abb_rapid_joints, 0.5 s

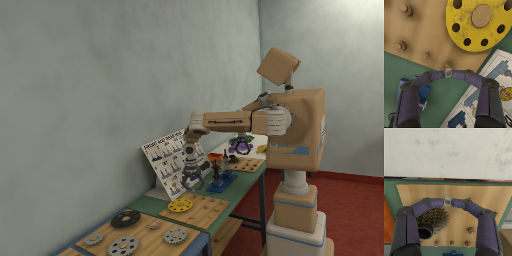R joints 95 44 -123 78 -60 9 -53, 429 -408 836, 0 0 -100, -100 2 0, 12, tips 0 -16 129, 0 13 130. L joints 96 15 -124 72 -59 14 -6, 466 222 847, 1 0 -100, 91 42 1, 12, tips 0 15 130, 0 -13 130. Torso joints 519. Base. Camera -198 1174 1426, 54 -81 -20, -84 -53 -11
T_ROB_R: MoveAbsJ [95.3,43.7,-123.2,78.1,-60.5,8.8,-52.9], vmax, fine, tool0;
T_ROB_R: g_MoveTo 12.2;
T_ROB_R: Set_thumb [0.0,-15.7,129.3];
T_ROB_R: Set_index [0.0,13.1,130.0];
T_ROB_L: MoveAbsJ [96.0,15.3,-124.1,71.8,-59.4,13.9,-6.0], vmax, fine, tool0;
T_ROB_L: g_MoveTo 11.7;
T_ROB_L: Set_thumb [0.0,15.3,129.6];
T_ROB_L: Set_index [0.0,-13.0,130.0];
Set_torso [519.0];
Set_base [0.0,0.0,0.0];

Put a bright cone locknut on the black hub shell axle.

T_ROB_R: MoveAbsJ [104.3,36.7,-119.4,91.4,-68.3,10.3,-41.8], vmax, fine, tool0;
T_ROB_R: g_MoveTo 0.0;
T_ROB_R: Set_thumb [0.0,-10.5,126.8];
T_ROB_R: Set_index [0.0,4.0,126.2];
T_ROB_L: MoveAbsJ [102.6,14.9,-115.5,79.7,-69.7,14.6,14.2], vmax, fine, tool0;
T_ROB_L: g_MoveTo 0.0;
T_ROB_L: Set_thumb [0.0,10.0,126.7];
T_ROB_L: Set_index [0.0,-3.5,125.0];
Set_torso [518.0];
